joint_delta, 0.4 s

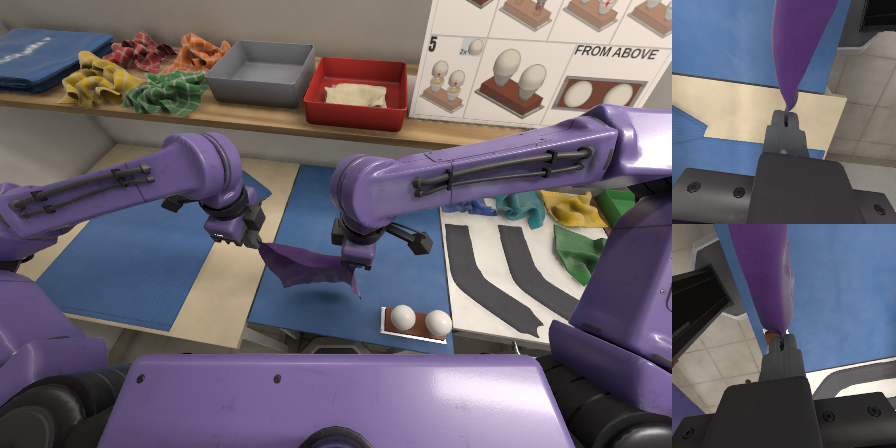R joints 123 31 80 130 -36 -94 43, 300 -41 282, 0 -1 -100, 98 -20 0, 2. L joints 98 61 99 136 -34 -122 16, 342 175 281, 0 0 -100, -98 20 0, 2. Torso joints 753. Base. Head 0 57. Camera 120 0 695, 54 0 -84, 0 -100 0

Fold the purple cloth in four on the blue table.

R500500500500500500500502 L500500500500500500500504 B500500500 E501500
